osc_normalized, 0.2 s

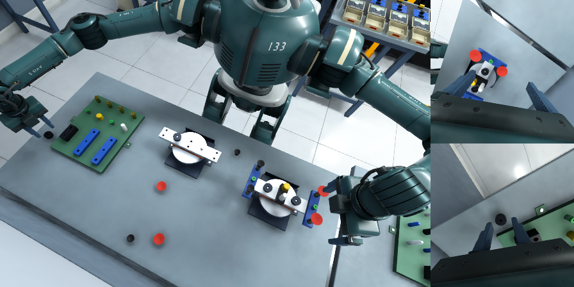R 507 -572 46, -1 0 -100, -97 25 1, 40. L 407 346 216, -1 1 -100, 94 33 -1, 110. Base. Camera 629 108 757, -44 -15 -89, -43 90 6

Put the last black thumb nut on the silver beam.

[0.000, -0.005, -0.005, 0.000, 0.000, 0.000, 0.27, 0.000, 0.000, 0.000, 0.000, 0.000, 0.000, -1.00, 0.000, 0.000, 0.000]
